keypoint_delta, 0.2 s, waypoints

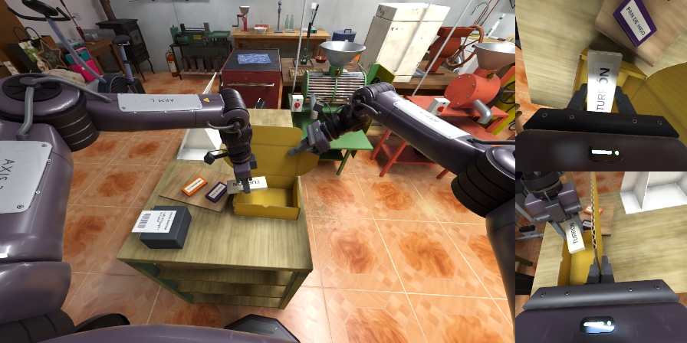R 117 406 487, -76 64 4, 10 5 99, 3. L -39 481 406, 10 99 1, -15 0 99, 50. Base. Head 9 46. Camera 605, 0 72 69, 100 0 0

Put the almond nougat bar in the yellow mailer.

R499500501502500503501500494 L540500502511500492489500500 B500500500 E499500
